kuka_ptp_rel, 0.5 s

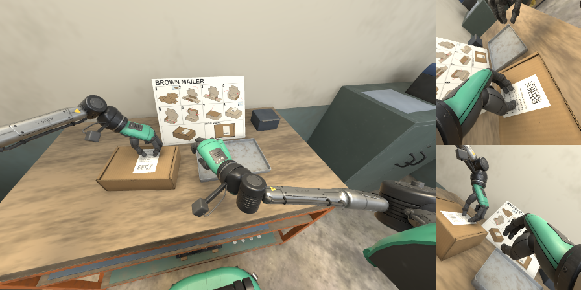R joints 46 53 -71 138 -22 -59 77, 457 -36 157, 63 23 -74, 69 26 67, 18, tips 15 30 124, 24 63 125, 6 64 125, -10 41 66, -22 39 60. L joints 91 41 -94 73 -60 63 114, 564 145 90, 0 3 -100, -4 100 3, 23, tips 15 -27 125, 23 -64 125, 7 -65 125, -10 -40 66, -22 -39 59. Torso joints 233. Base. Head -12 37. Camera 142 -19 508, 70 -17 -70, -21 -98 3

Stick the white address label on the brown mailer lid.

R: GRIP(18.7)
L: PTP_REL {A1 -0.27, A2 -3.15, A3 0.61, A4 -5.39, A5 0.67, A6 1.49, A7 -1.91}
L: GRIP(28.1)
L: SET_index({index_x 0.4, index_y -2.2, index_z 0.4})
L: SET_middle({middle_x -0.2, middle_y -2.1, middle_z 0.4})
